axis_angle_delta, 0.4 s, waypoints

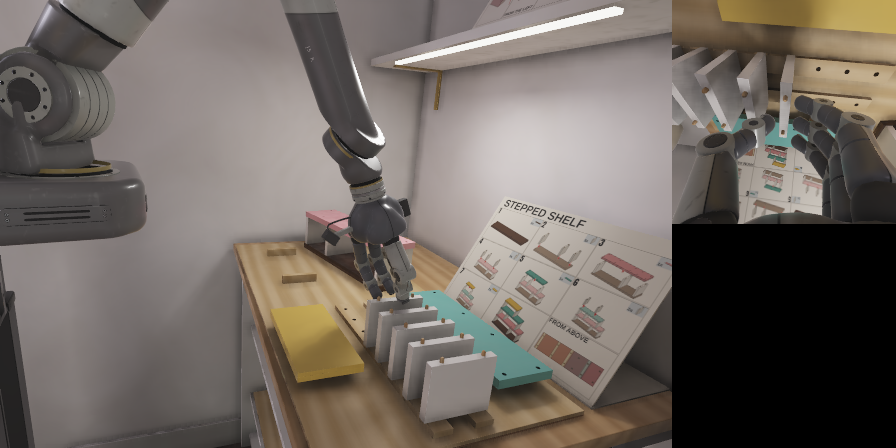R 565 -171 132, 32 -13 -94, 16 98 -9, 23, tips 0 -24 176, 30 22 178, 0 22 178, -30 22 178. Base. Camera 122 -715 419, 48 84 -25, 88 -48 6

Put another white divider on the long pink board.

position: 0.0 0.0 -3.2; rotation: 0.97 0.05 -0.24 0.5; gripper: 1.5; thumb: 0.0 0.4 0.0; index: 0.0 -0.5 0.0; middle: 0.0 -0.5 0.0; ring: 0.0 -0.5 0.0
base: 0.0 0.0 0.0
